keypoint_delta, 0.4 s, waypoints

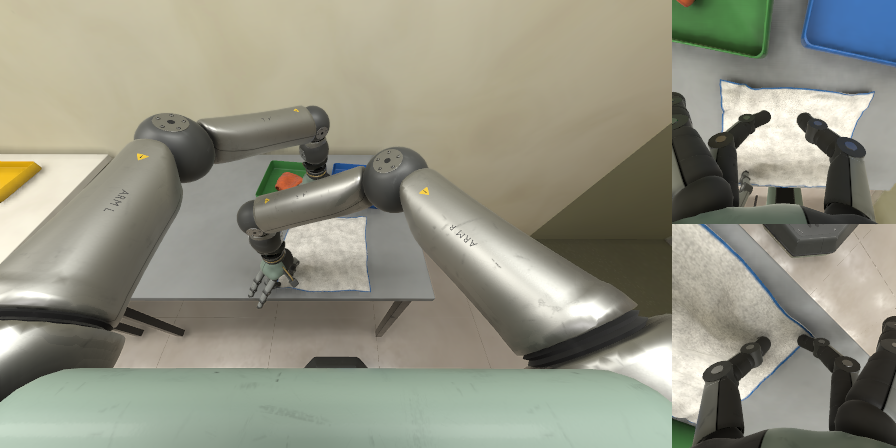R -163 671 286, 0 100 -1, -70 -1 -71, 31, tips 0 -25 145, 23 102 129, 0 23 146, -23 102 129. L -56 584 527, 0 100 9, 100 0 -1, 30, tips 0 24 144, 23 -103 129, 0 -23 147, -23 -102 129. Base. Head 0 53. Camera 692, 0 80 60, 100 0 0

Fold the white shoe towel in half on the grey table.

R499503500504499503497499497t500499500i500500500m500500501r500500500 L500500500505500500496500500t500500500i500501501m500500500r500500500
